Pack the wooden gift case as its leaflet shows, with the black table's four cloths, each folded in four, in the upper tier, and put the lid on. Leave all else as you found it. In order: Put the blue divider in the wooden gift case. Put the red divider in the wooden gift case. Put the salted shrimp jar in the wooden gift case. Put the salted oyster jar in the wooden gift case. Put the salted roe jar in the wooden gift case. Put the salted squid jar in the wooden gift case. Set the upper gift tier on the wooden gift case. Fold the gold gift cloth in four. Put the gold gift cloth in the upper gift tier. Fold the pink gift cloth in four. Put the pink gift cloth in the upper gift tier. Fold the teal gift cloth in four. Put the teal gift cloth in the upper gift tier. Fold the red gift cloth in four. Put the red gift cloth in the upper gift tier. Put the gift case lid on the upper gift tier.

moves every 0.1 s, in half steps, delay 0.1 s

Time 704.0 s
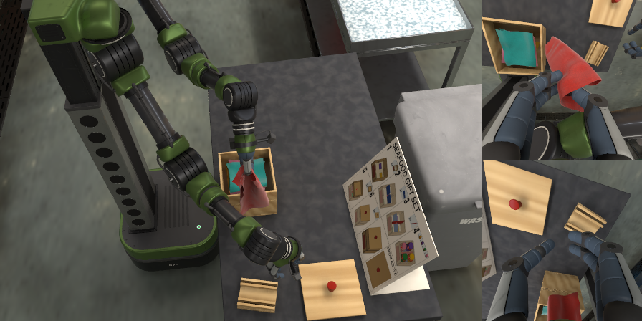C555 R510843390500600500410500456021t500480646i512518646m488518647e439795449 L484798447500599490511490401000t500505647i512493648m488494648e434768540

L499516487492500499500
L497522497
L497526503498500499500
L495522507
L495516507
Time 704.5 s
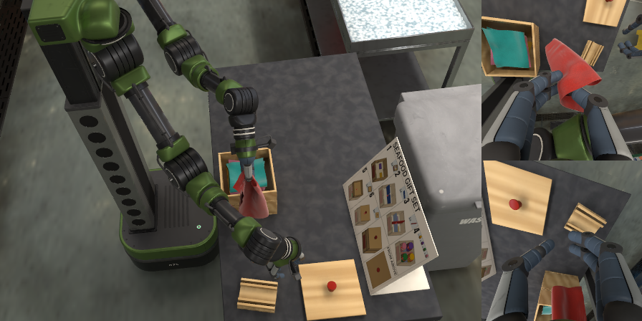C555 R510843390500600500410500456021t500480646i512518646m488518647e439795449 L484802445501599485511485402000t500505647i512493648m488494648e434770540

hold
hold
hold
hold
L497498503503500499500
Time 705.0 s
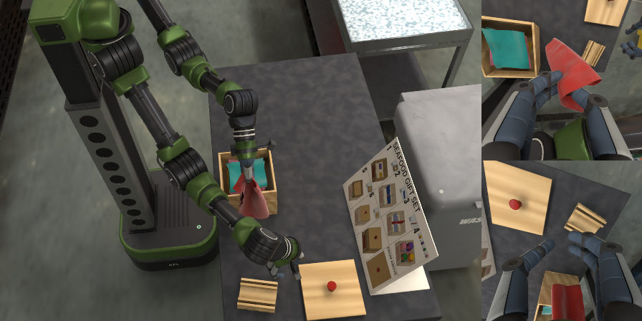C555 R510843390500600500410500456021t500480646i512518646m488518647e439795449 L484804445501599486510486402000t500505647i512493648m488494648e433771541

hold
hold
hold
hold
hold
hold
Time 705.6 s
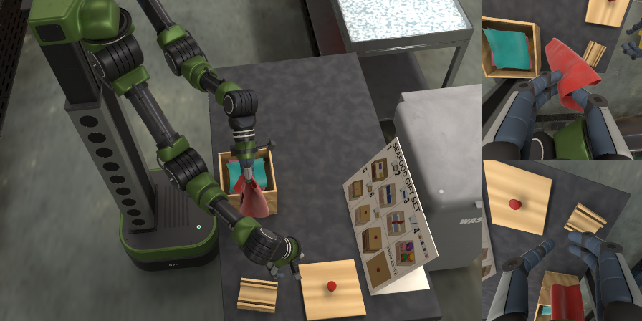C555 R510843390500600500410500456021t500480646i512518646m488518647e439795449 L484804445501599487510487401000t500505647i512493648m488494648e433770540

hold
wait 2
L497498509
L496498518502500501500
L493500530506500502500
L491500541508500501500
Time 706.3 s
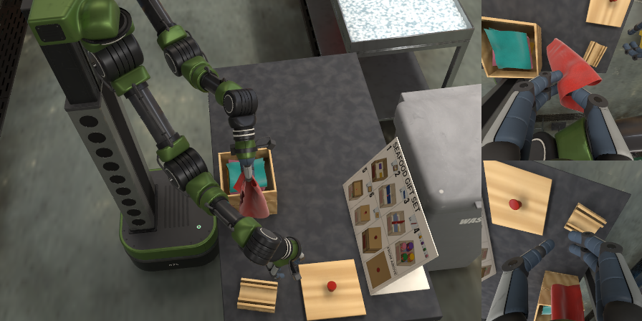C555 R510843390500600500410500456021t500480646i512518646m488518647e439795449 L484805446501599487510487401000t500505647i512493648m488494648e433771541

L490500550512500502500
L490500556513500500500
L491498559514500503500
L491500559512500502500
L491500559510500502500
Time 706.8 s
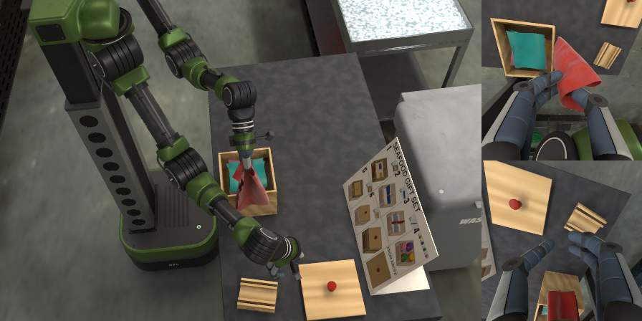C555 R510843390500600500410500456021t500480646i512518646m488518647e439795449 L483805458500600496511496401000t500505647i512493648m488494648e433777544

L489502558508500501500
L489504560
L489506558
L490512556
L491518554
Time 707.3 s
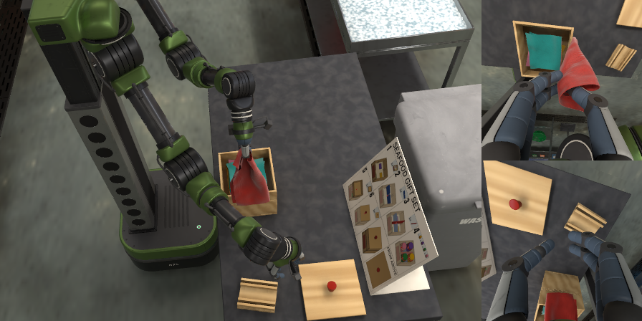C555 R510843390500600500410500456021t500480646i512518646m488518647e439795449 L482806470500600500511500401000t500505647i512493648m488494648e431785550

L490526552
L490530550
L491534548
L492536546
L493538542
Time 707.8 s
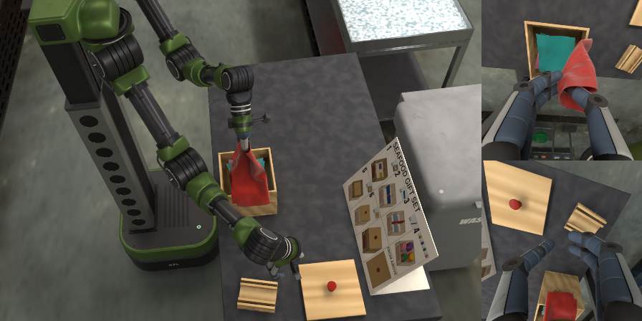C555 R510843390500600500410500456021t500480646i512518646m488518647e439795449 L481812480500600500511500401000t500505647i512493648m488494648e429793557

L492540540
L492540540
L491540541
L490540543
L492540544
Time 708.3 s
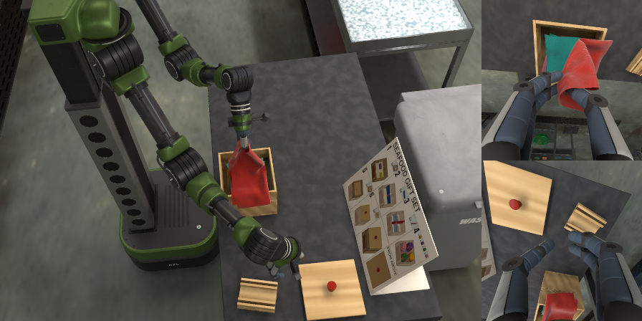C555 R510843390500600500410500456021t500480646i512518646m488518647e439795449 L480821489500600500511500401000t500505647i512493648m488494648e426801564

L493540542
L492538544
L492534546
L491528548
L490522550
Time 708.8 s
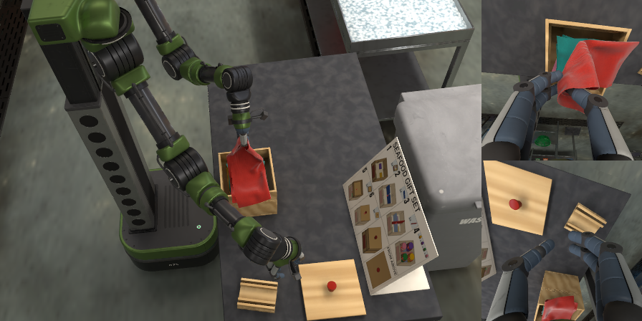C555 R510843390500600500410500456021t500480646i512518646m488518647e439795448 L479829498500600500511500401000t500505647i512493648m488494648e422807572

L490516552
L491508552
L491502548
L493496542
L494492534
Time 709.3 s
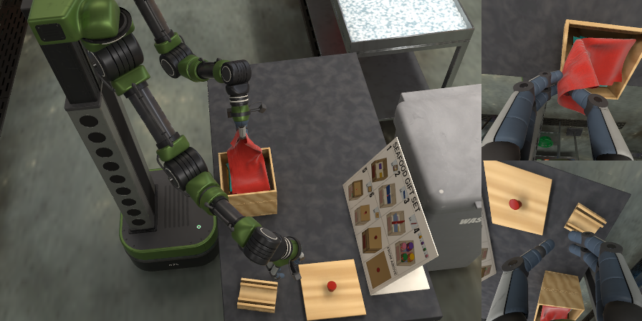C555 R510843390500600500410500456021t500480646i512518646m488518647e439795448 L477832507500600500511500401000t500505647i512493648m488494648e418811579

L495492526
L496492518
hold
hold
hold
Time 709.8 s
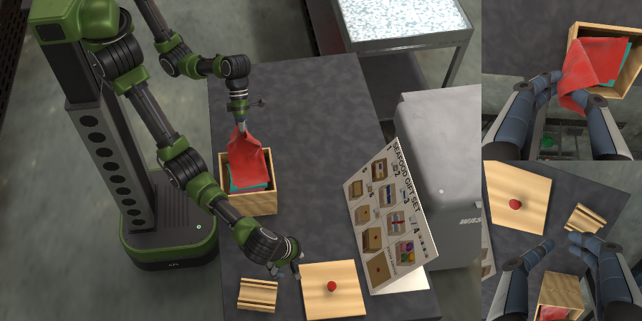C555 R510843390500600500410500456021t500480646i512518646m488518647e439795448 L477831512500600500510500401000t500505647i512493648m488494648e417813582

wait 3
L497500501
hold
hold
L499498497
L501500492
L502500482
L503502474
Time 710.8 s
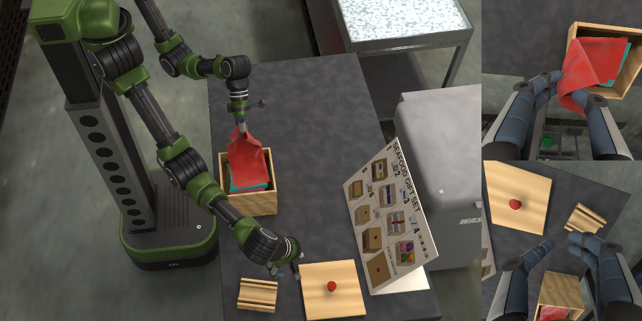C555 R510843390500600500410500456021t500480646i512518646m488518647e439795448 L477831512500600500511500401000t500505647i512493648m488494648e417812581

L504504465
L503506463
L504508461
L506510462
L506514462
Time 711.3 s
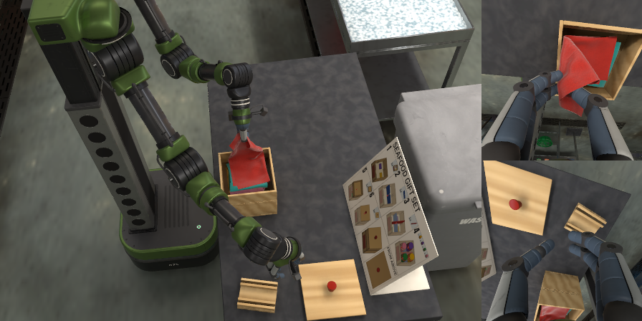C555 R510843390500600500410500456021t500480646i512518646m488518647e439795448 L478832504499600500511500401000t500505647i512493648m488494648e419810577

L505518463
L504522465
L504522467
L504524467
L503526469
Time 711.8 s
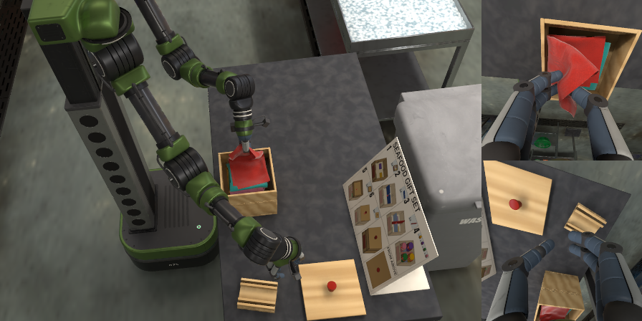C555 R510843390500600500410500456021t500480646i512518646m488518647e439795448 L480837495499600500511500401000t500505647i512493648m488494648e421807573

L502526471
L503524475
L501518481
L500512487
hold
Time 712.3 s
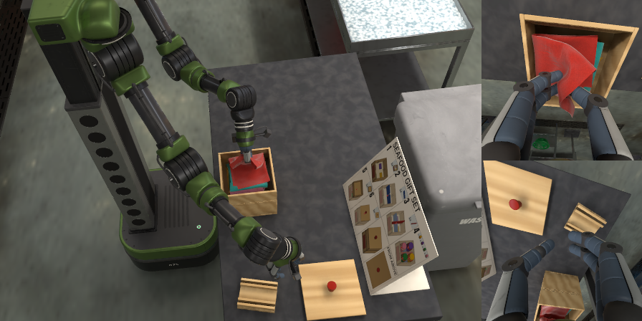C555 R510843390500600500410500456021t500480646i512518646m488518647e439795448 L481842489499600500511500401000t500505647i512493648m488494648e422805570

hold
L497500501
hold
hold
L497498501
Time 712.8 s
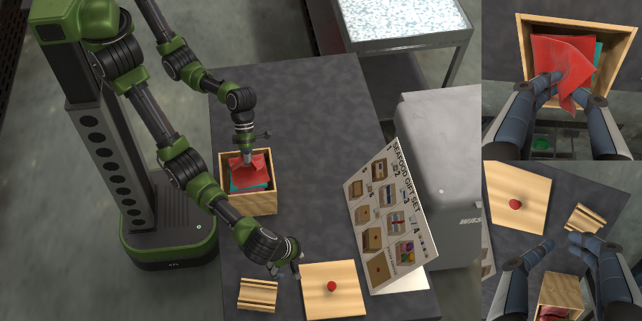C555 R510843390500600500410500456021t500480646i512518646m488518647e439795449 L481843489500600500511500401000t500505647i512493648m488494648e422805569

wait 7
L498502499
L499506497
L498512493
L500518489
L501522485
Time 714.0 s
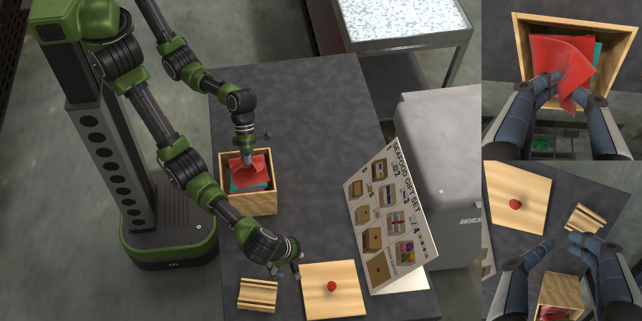C555 R510843390500600500410500456021t500480646i512518646m488518647e439795448 L481844488499600500511500401000t500505647i512493648m488494648e422805569

L501526485
L500524487
L499522491
L498516493
L499510497
